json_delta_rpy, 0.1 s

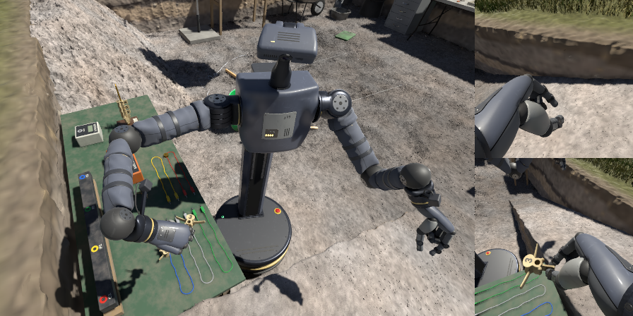R 467 -356 1126, -40 18 -90, 39 92 1, 0, tips 15 39 124, 16 54 125, 7 45 63, -10 43 56, -22 41 51. L 607 330 1128, 44 -26 -86, -46 -89 3, 8, tips 15 -30 124, 16 -63 125, 6 -44 74, -10 -40 66, -21 -39 60. Base. Camera 846 -285 1831, -68 13 -72, 14 99 4

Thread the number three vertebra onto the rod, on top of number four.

{"left": {"grip": 0.08}, "base": {"forward": -7.5, "left": 0.0, "turn_left": 0.0}}
